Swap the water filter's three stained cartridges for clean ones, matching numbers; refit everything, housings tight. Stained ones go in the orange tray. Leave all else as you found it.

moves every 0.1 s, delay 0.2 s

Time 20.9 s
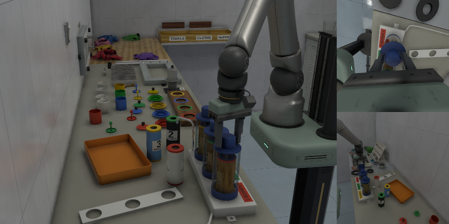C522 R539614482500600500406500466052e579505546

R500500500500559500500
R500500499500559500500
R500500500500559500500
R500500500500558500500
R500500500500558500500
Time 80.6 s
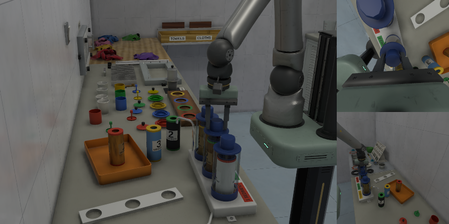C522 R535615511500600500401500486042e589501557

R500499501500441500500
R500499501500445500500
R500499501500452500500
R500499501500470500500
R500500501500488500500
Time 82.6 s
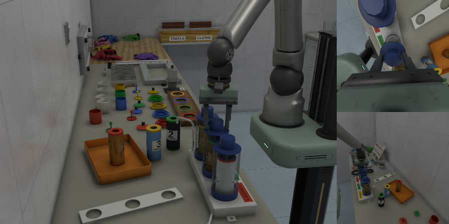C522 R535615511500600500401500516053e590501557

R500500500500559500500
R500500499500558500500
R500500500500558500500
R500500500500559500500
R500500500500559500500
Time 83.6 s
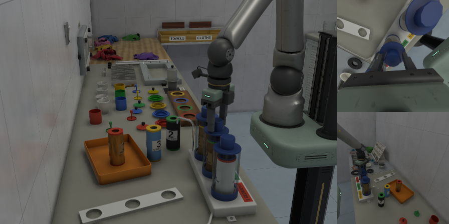C522 R535615511500600500580500560053e591501555

R500500500500531500500
hold
R500500500500502500500
hold
hold
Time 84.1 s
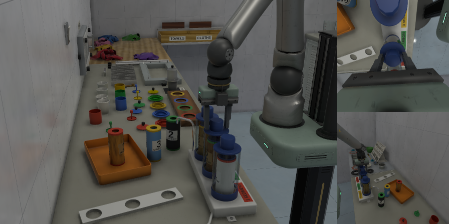C522 R535615511500600500599500516053e591501555

R500500500500499500479
hold
hold
hold
R500500500500499500500
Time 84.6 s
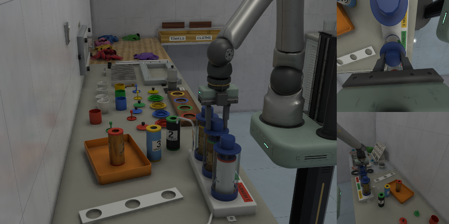C522 R535615511500600500599500517041e591501555

R500500500500485500500
R500500500500466500500
R501500500500452500500
R501500500500445500500
R501500500500442500500
R501500500500442500500e501500500
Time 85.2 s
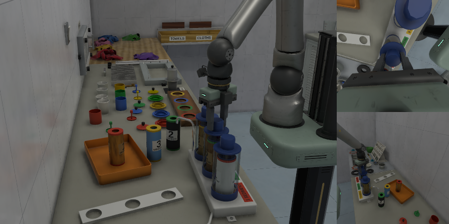C522 R535614511500600500567500574041e591501556

R501500500500441500500
R501500500500441500500
R501500500500441500500
R501500500500441500500
R501500500500441500500
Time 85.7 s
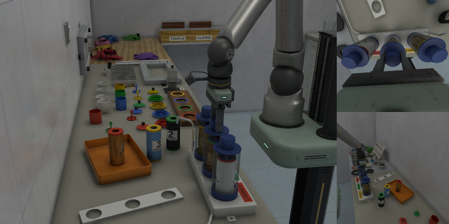C522 R535614511500600500474500597041e591501556

R501500501500441500500
R501500501500442500500
R501500501500442500500
R501500501500441500500
R501500501500441500500
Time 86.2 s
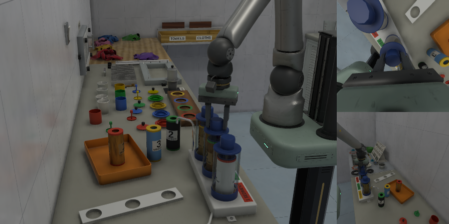C522 R535614511500600500400500508041e590500557

R500500501501442500500
R500500501501442500500
R500500501500446500500
R500500501500452500500
R500500501500469500500
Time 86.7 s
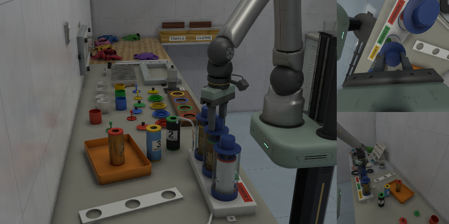C522 R535614511500600500446500416041e589500558

R500500500500488500500
hold
hold
R500500501500500500511
hold
R500500500
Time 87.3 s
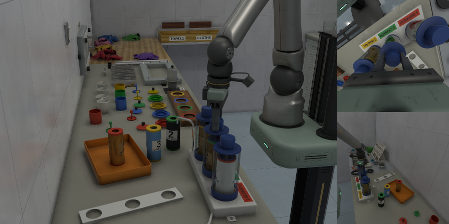C522 R535614511500600500472500404041e589500559

hold
R500500500500508500500
R500500500500525500500
R500500500500541500500
R500500500500552500500
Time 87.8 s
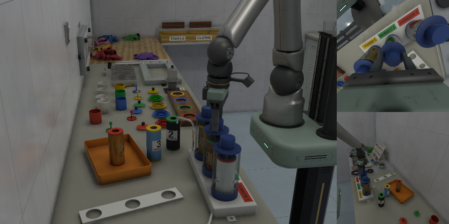C522 R535614511500600500462500407052e589500559

R500500500500557500500e503500496
R500500500501558500500
R501500499501559500500
R500500500500559500500
R500500501500558500500
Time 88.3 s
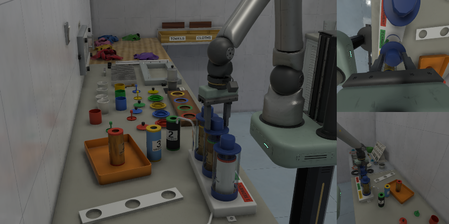C522 R535614511500600500401500483052e590500557

R500500500500558500500
R500500500500559500500
R500500500500559500500
R500500500500559500500
R500500500500559500500
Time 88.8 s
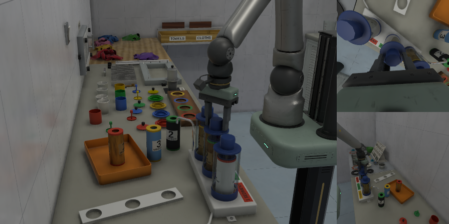C522 R535614511500600500433500574052e590500557

R500500500500559500500
R500500500500559500500
R500500499500558501500
R500500500500558501500
R500500500500556500500
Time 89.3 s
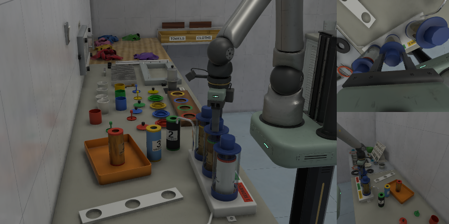C522 R535614511500600500547500588052e591501556

R500500500500552500500e503500496
R500500500500540500500
R500500500499520500500
R499500500500506500500
R500500500
